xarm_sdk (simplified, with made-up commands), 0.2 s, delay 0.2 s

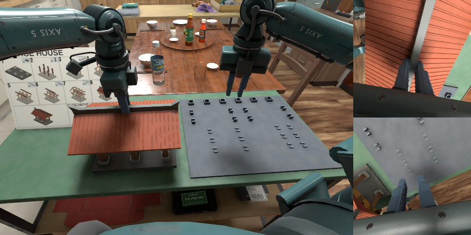R 397 -364 222, 0 0 -100, -60 -80 0, 21. L 494 -67 199, 0 0 -100, 93 -37 0, 11. Base. Head -26 43. Camera 104 -36 498, 66 -32 -68, -44 -90 0
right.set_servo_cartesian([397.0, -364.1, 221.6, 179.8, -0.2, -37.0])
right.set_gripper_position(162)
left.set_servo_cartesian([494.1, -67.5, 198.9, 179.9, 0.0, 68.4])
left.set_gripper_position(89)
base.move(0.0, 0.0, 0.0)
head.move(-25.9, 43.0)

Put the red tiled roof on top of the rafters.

left.set_servo_cartesian([494.1, -67.5, 197.9, 179.9, 0.0, 68.4])
left.set_gripper_position(189)
base.move(0.0, -0.1, 0.0)
